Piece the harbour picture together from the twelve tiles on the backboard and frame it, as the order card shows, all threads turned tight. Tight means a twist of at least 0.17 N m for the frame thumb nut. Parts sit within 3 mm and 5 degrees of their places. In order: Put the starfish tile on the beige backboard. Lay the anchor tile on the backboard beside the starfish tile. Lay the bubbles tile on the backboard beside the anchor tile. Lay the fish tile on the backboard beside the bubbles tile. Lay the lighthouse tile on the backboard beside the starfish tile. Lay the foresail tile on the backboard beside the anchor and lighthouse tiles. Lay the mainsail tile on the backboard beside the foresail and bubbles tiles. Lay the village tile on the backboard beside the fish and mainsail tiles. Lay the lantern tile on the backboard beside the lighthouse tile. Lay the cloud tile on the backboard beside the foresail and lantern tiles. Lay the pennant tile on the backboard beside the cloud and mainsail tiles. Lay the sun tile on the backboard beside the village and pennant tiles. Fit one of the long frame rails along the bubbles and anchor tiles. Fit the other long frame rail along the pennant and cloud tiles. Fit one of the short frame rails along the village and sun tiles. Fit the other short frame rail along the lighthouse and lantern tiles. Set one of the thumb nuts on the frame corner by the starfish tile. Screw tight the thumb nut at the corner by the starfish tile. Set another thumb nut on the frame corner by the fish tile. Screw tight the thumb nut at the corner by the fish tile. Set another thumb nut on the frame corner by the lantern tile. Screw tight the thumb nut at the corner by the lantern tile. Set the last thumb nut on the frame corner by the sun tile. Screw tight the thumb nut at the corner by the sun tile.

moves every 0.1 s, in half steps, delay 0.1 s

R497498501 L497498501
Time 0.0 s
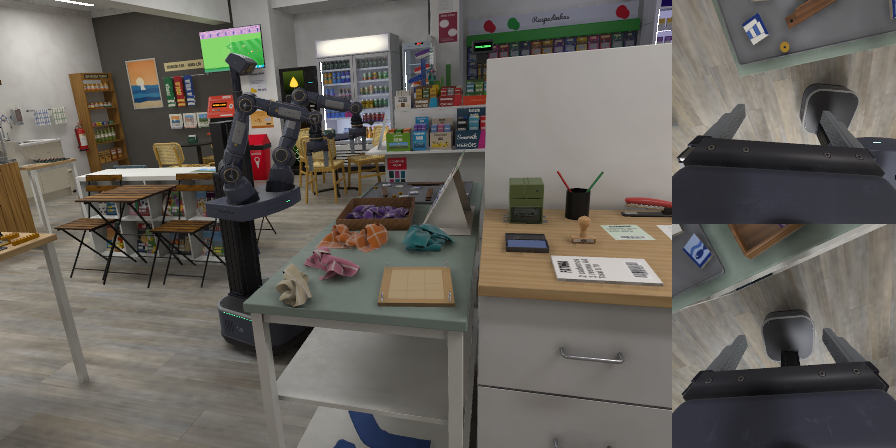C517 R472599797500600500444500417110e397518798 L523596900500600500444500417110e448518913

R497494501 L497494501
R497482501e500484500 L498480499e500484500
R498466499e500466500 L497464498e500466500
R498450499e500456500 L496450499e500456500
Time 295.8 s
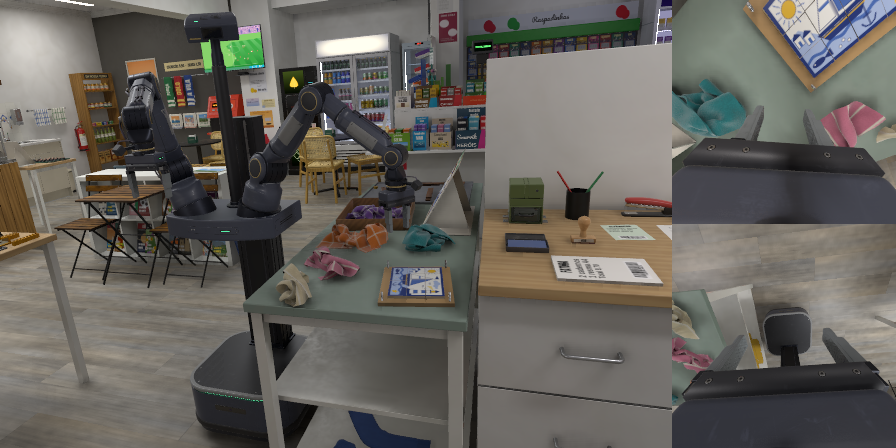C517 R357576593500600500405500531110e336495664 L542619606500600500417500445057e484514632

B440496500
B436496500
B433496501
B431495501
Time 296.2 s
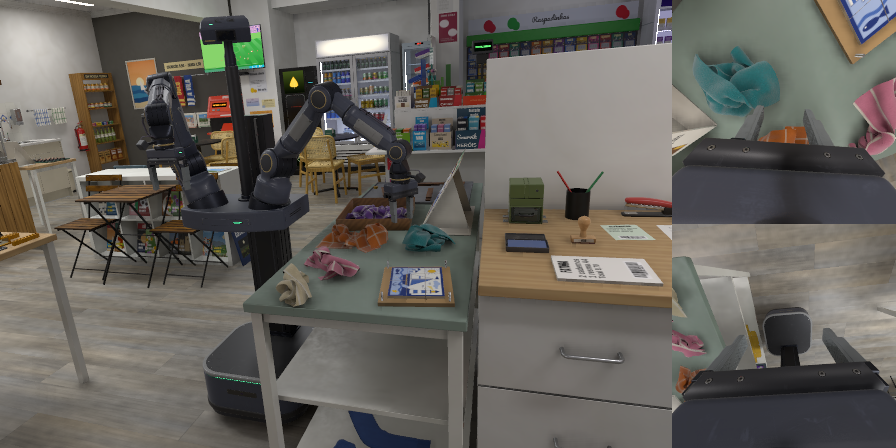C517 R364576619500600500405500531110e343495688 L549619632500600500417500445057e490514656

B427495500
B426495500
B426495501
B427495501
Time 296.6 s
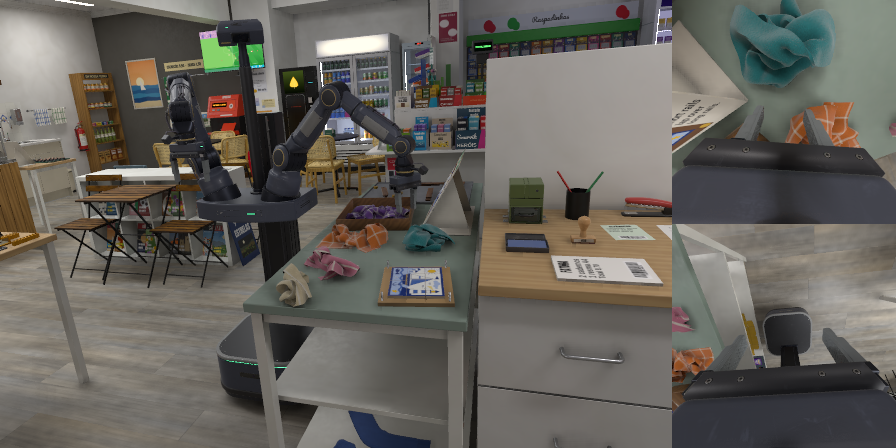C517 R373576653500600500405500531110e352495725 L557619666500600500417500445057e500514693

B428495500
B429495500
B430495501
B433495501
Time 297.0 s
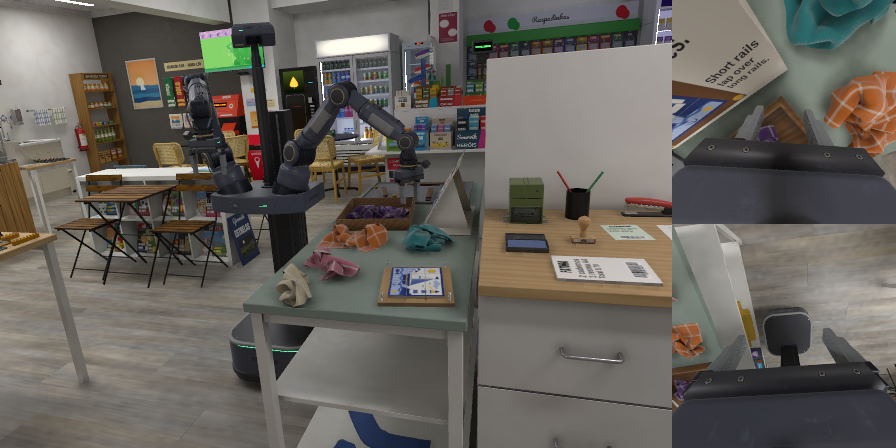C517 R379576678500600500405500531110e358495747 L564619692500600500417500445057e505514716

B438496500
B442496500
B446496500
B451496500
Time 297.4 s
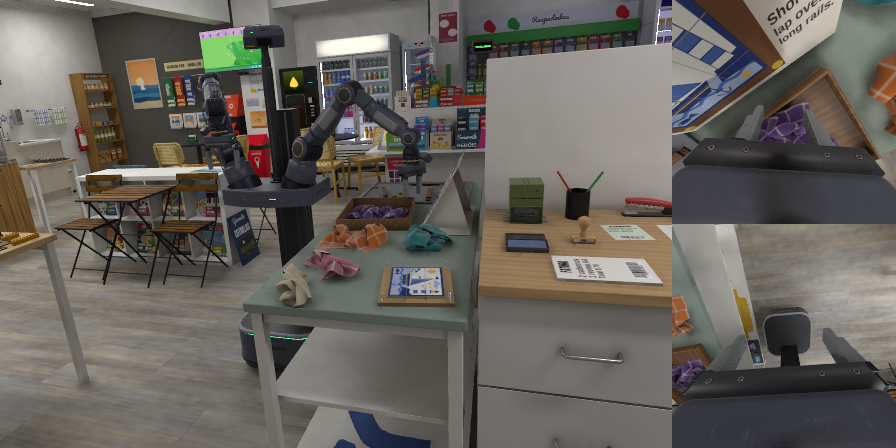C517 R386576704500600500405500531110e364495773 L570619718500600500417500444057e512514742

B458497500
B464498501
B470498501
B477499500
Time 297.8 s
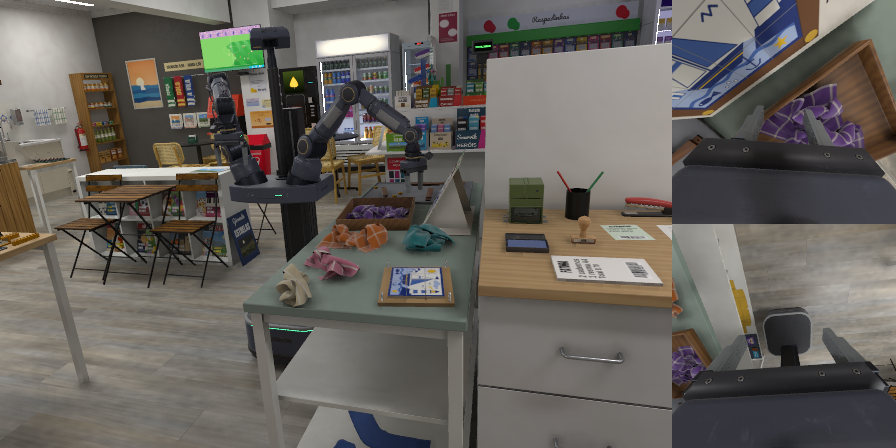C517 R390576722500600500405500531110e370495794 L575619736500600500417500444057e517514763

B484499500
B492499500
hold
hold
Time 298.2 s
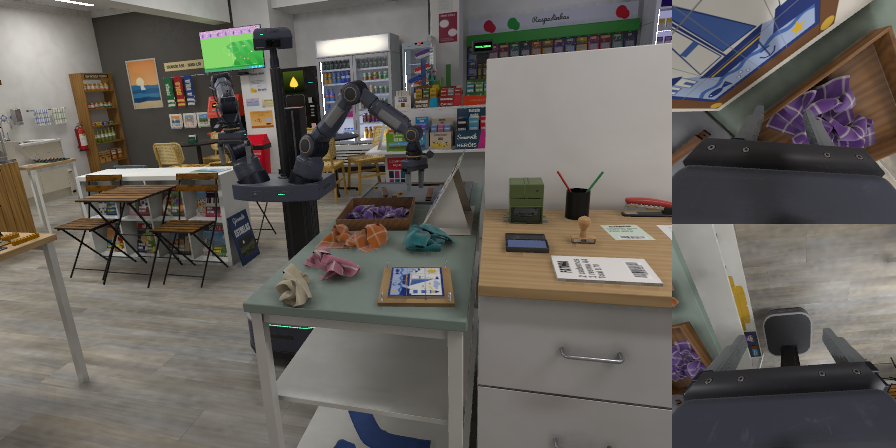C517 R391576727500600500405500531110e371495799 L576619741500600500417500444057e518514768

hold
hold
hold
L500498507500496500500
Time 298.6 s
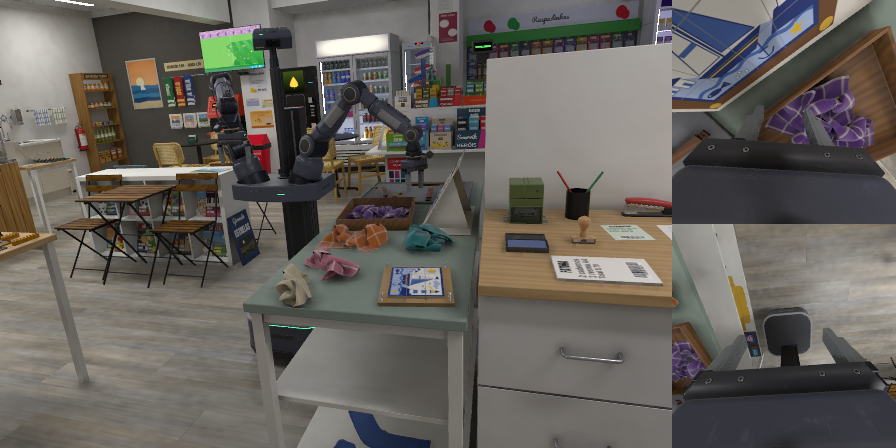C517 R391576726500600500405500531110e371495799 L576619740500600500417500444057e518514767

L503498514500490500500
L511498534500472500500
L519496554500454500500
L526498573498436499500
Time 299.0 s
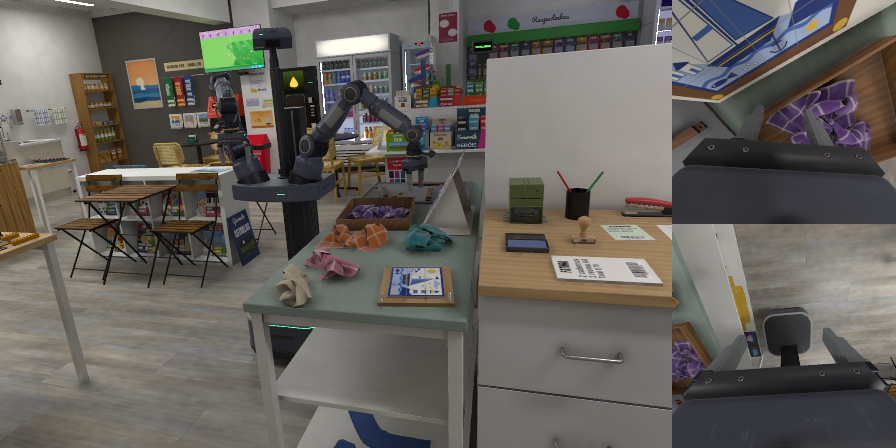C517 R391576726500600500405500531110e371495799 L578619746500600501429501429057e519514769

L531502586498424499500
L534506593500420500500
L535510598500414500500
L535514598500414500500
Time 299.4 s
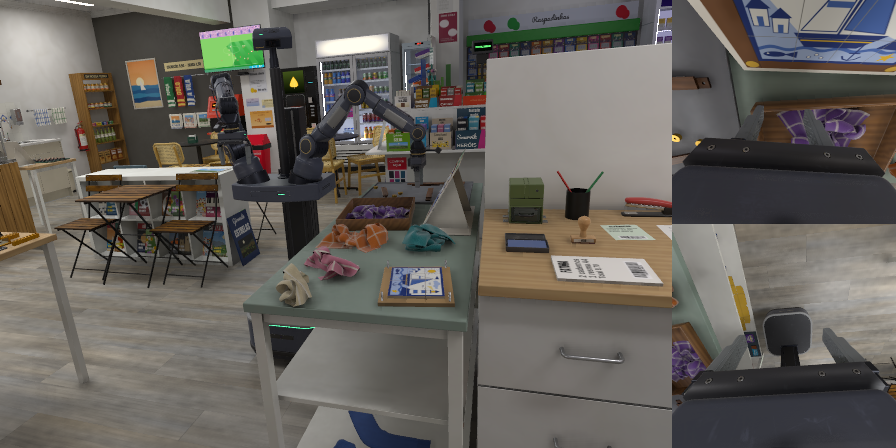C517 R391576726500600500405500531110e371495799 L585620763500600500472500404057e521515771

L534516596500416500500
L536522597500416500500
L536526594498416499500
L534530596500416500500
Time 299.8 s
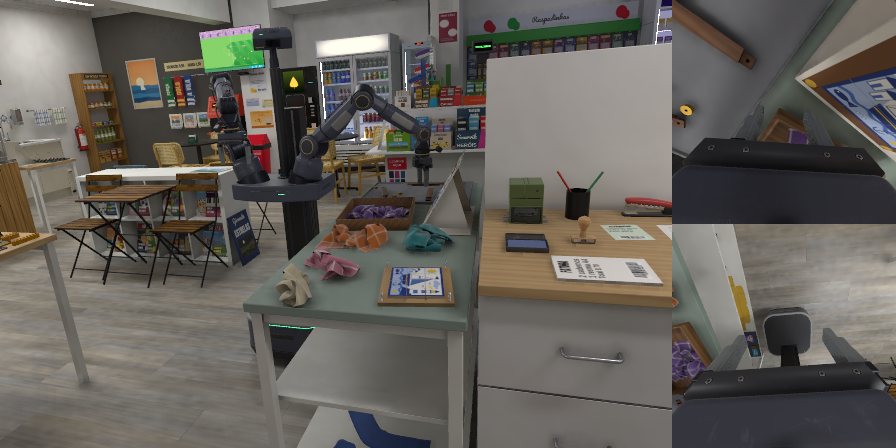C517 R391576726500600500405500531110e371495799 L593625785500600500541500409057e529522774

L533532597500414500500
L534534593500418500500
L534538593501418498500
L530536581501430498500
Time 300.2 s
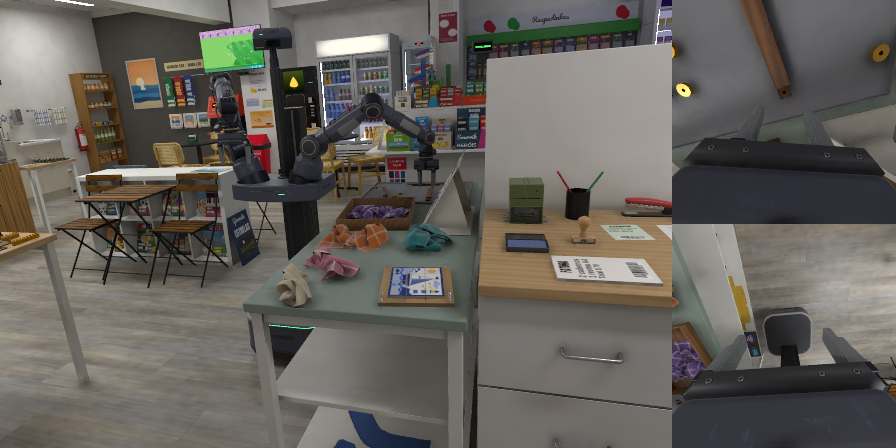C517 R391576726500600500405500531110e370495799 L601633804500600500586500449057e539534778

L523530566500442500500
L514518541498464499500
L505510521499482497500
L502502508
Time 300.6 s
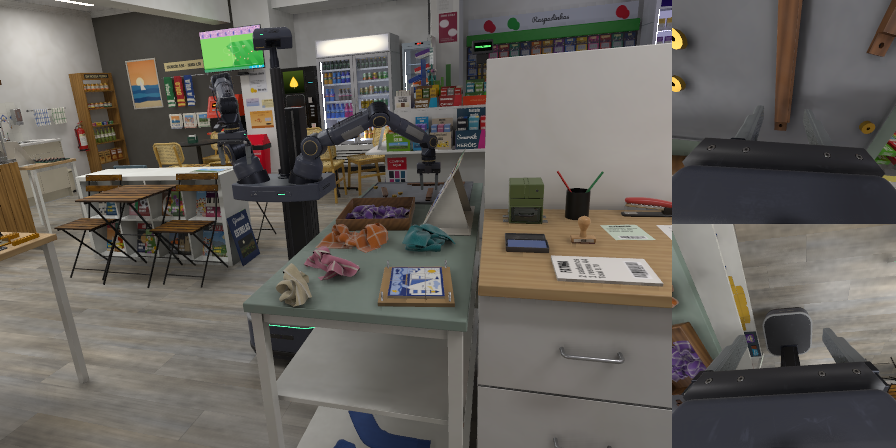C517 R391576726500600500405500531110e370495799 L604638814500600500597500476057e543541783

L499500504500498500500
L499498502
hold
hold
hold
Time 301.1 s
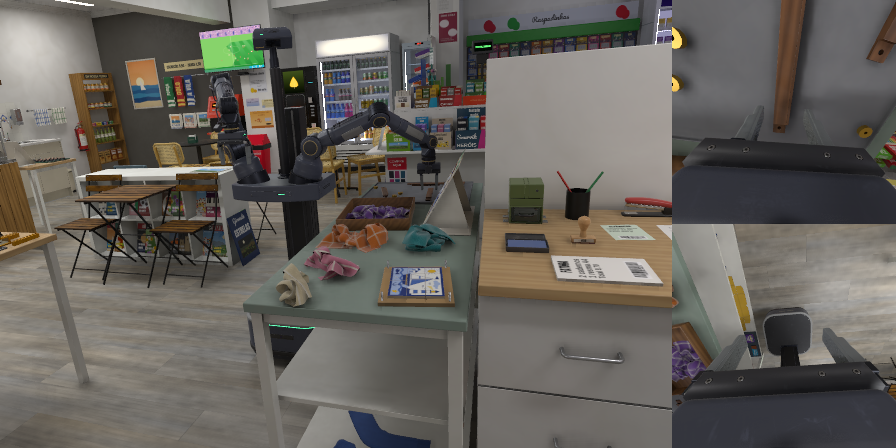C517 R391576726500600500405500531110e371495799 L604638814500600500597500477057e543541783

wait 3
L500498507500500500483
L502498518
L508498539
L510500557500502500500
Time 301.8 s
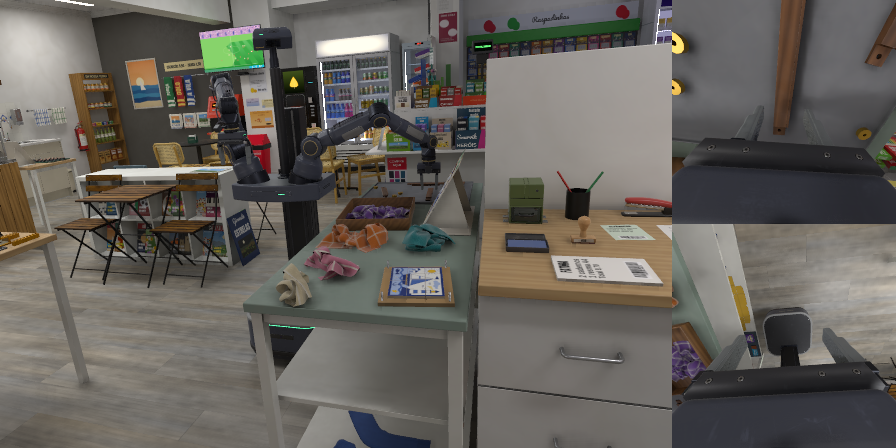C517 R391576726500600500405500531110e371495799 L605638816500600500597500477057e544541784

L511506563
L509512554
L507520536
L502526518
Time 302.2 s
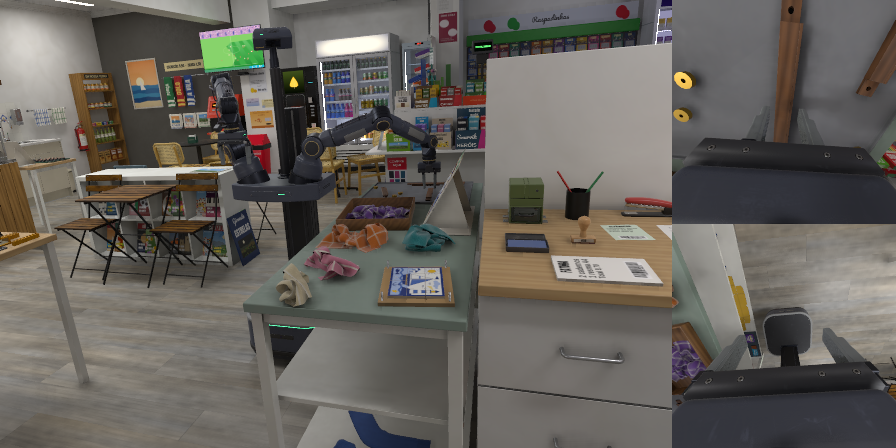C517 R391576726500600500405500531110e370495799 L607640828500600500597500476040e547546791

L501528506
L499522502
L497514501
L497508501
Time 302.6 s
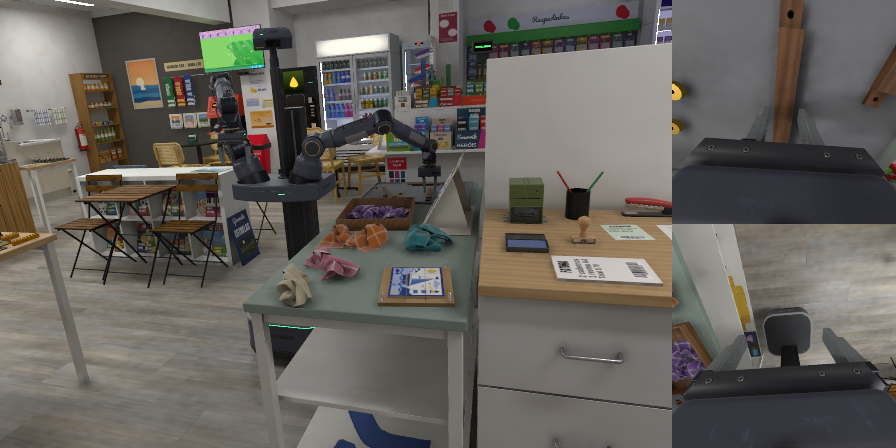C517 R391576726500600500405500531110e370495799 L608645829500600500597500476040e548550793

hold
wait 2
L499498502500500500479
hold
hold
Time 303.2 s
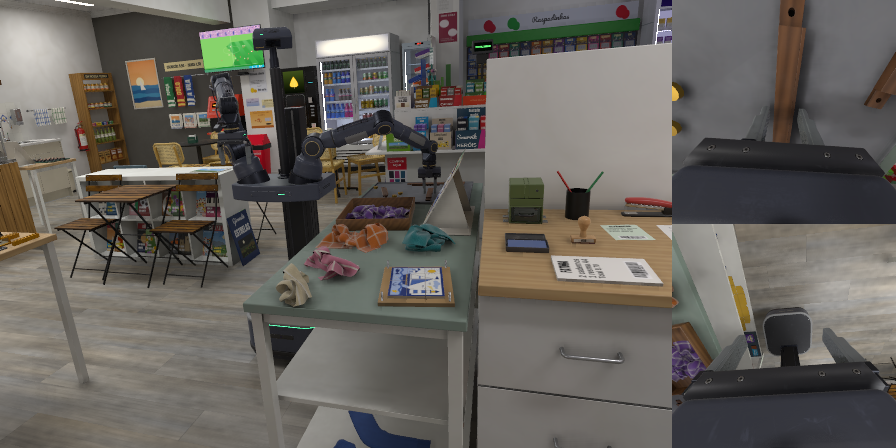C517 R391576726500600500405500531110e371495799 L608646829500600500597500476040e549550793

hold
hold
hold
L499494502
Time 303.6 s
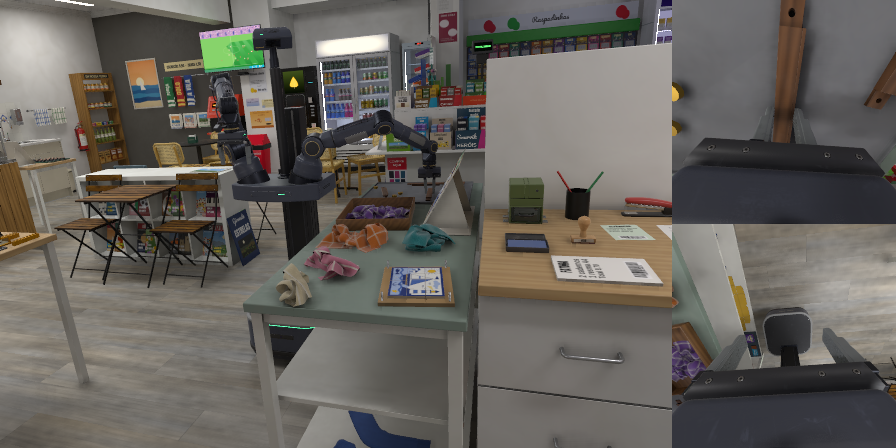C517 R391576726500600500405500531110e371495799 L608646829500600500597500476027e549550793

L497490501
L497476501
L497462501
L498452496
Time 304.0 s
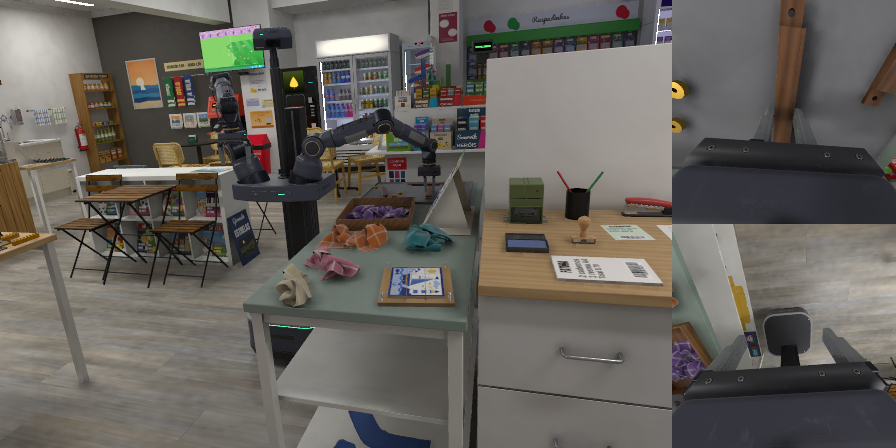C517 R391576726500600500405500531110e371495799 L608643829500600500597500476027e548549793

L495450487
L486454467
L475456440500498500500
L466458412
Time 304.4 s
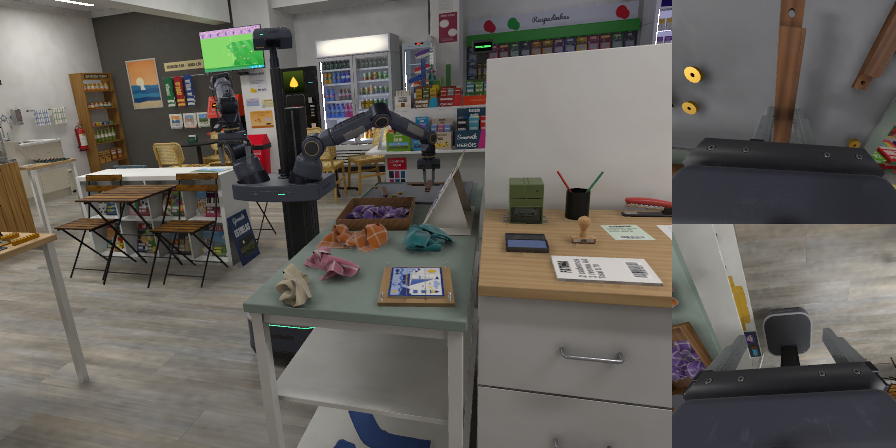C517 R391576726500600500405500531110e371495799 L606633824500600500597500476027e545542790

L459456393500496500500
L456458386
L458460387500496500500
L459466386499496502500
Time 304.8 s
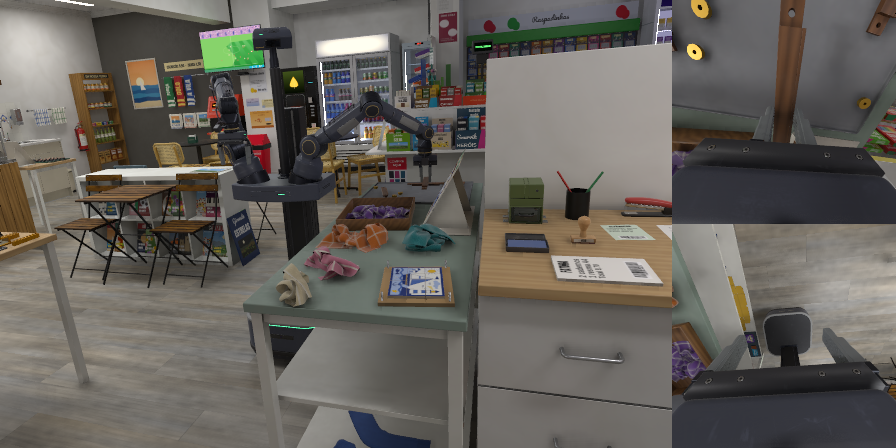C517 R391576726500600500405500531110e371495799 L596624798501600500598499479027e532526774

L459470386499496502500
L458474387500496500500
L456478386500496500500e448476455
L458484394500496500500
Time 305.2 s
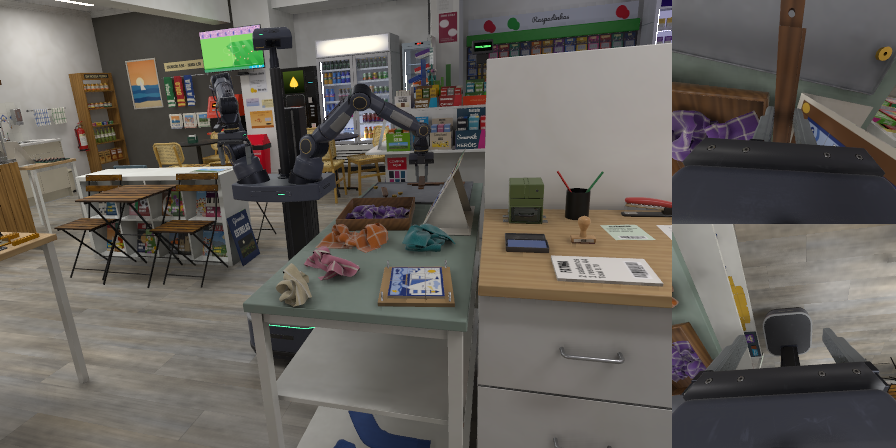C517 R391576726500600500405500531110e371495799 L589619777500600500598500482027e524520767

L466488412
L475492437499498502500
L486494464
L493498486
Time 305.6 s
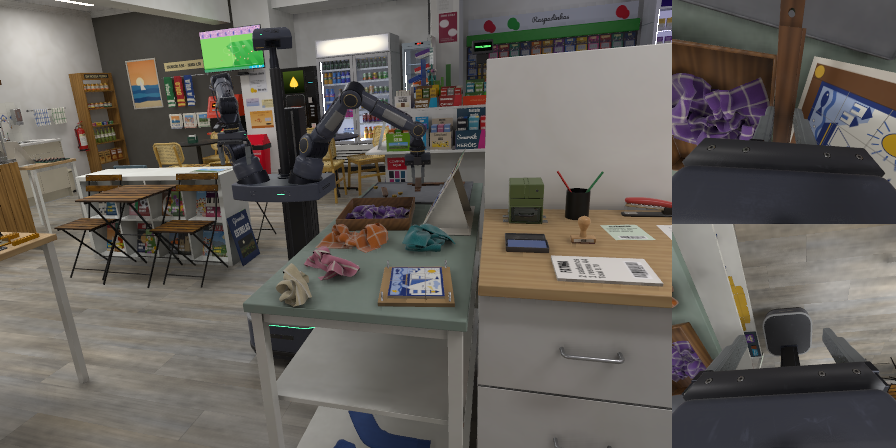C517 R391576726500600500405500531110e371495799 L582617760500600500599500484027e516517761

hold
hold
hold
B502500500
B507500500
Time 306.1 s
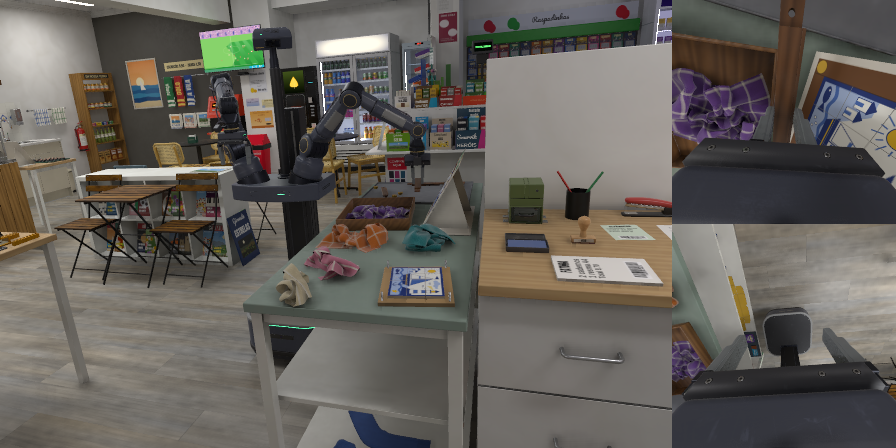C517 R391576726500600500405500531110e370495798 L582617758500600500599500484027e515517760

B515501500
B524502500
B532502499
B539503499
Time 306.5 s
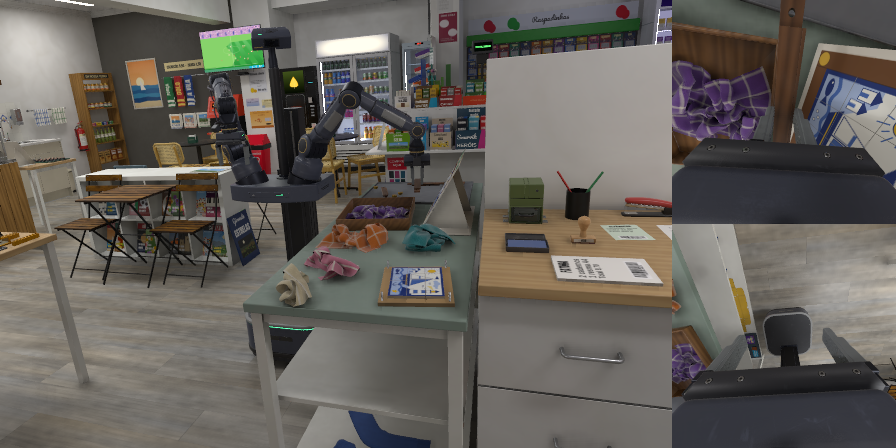C517 R390576721500600500405500531110e369495793 L581617753500600500599500484027e514517755

B546503499
B551504500
B557504499
B561504499
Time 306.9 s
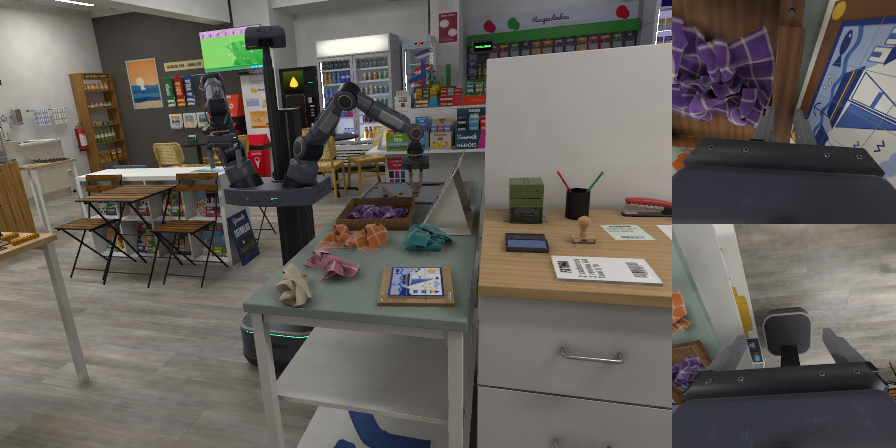C517 R385576702500600500405500531110e365495775 L576617734500600500599500484027e509517736

B566504499
B569505499
B571505499
B571505499
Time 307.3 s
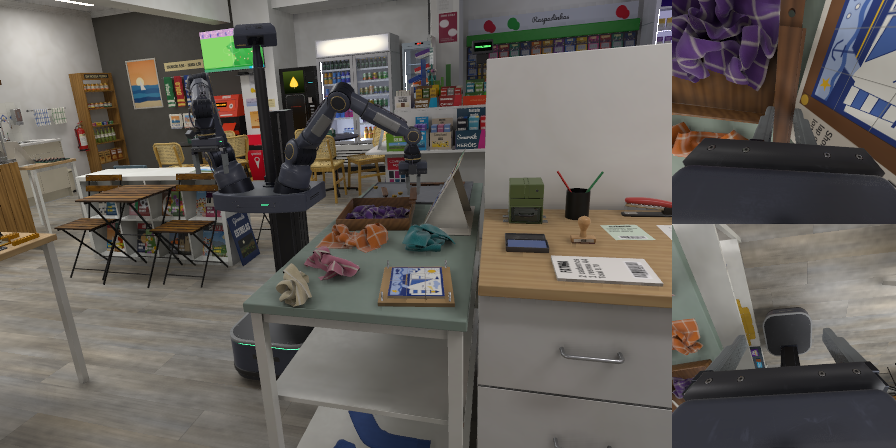C517 R378576676500600500405500531110e358495748 L569617707500600500599500483027e502517709

B573505499
B573505499
B572504499
L498498499 B567504499
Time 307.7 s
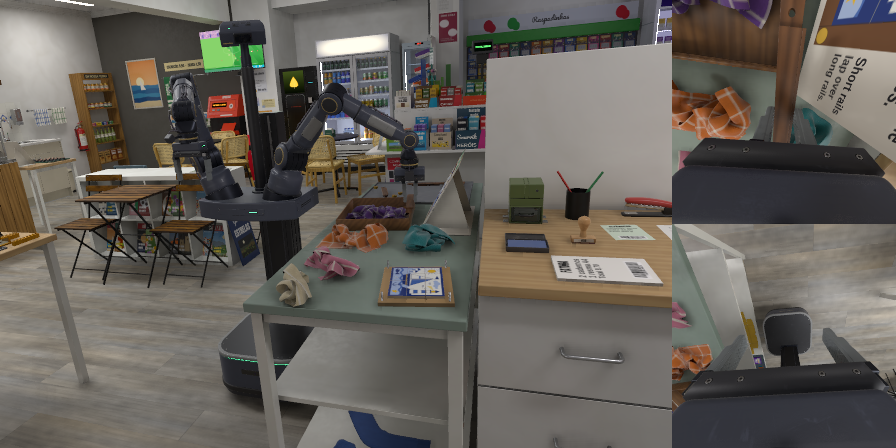C517 R369576642500600500405500531110e348495711 L560617673500600500599500483027e493517672

B565504499
B560504499
B556504499
B550504499
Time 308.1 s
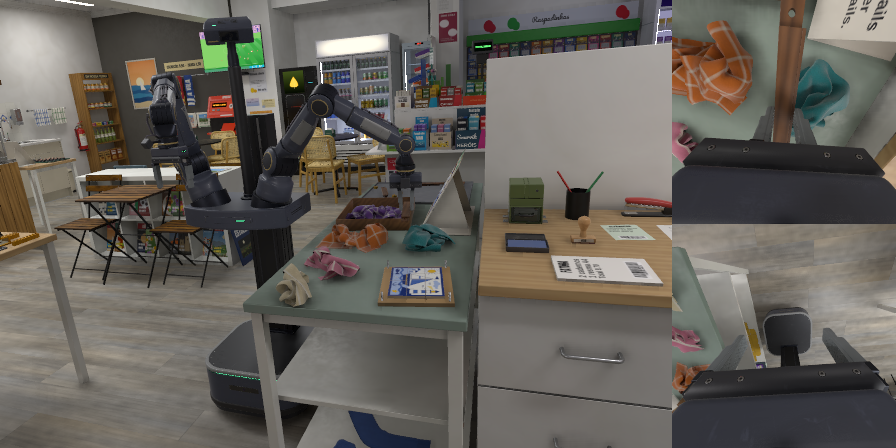C517 R363576619500600500405500532110e343495692 L554617649500600500598500483027e487517652

B544503499
B536502499
B528502500
B521501500
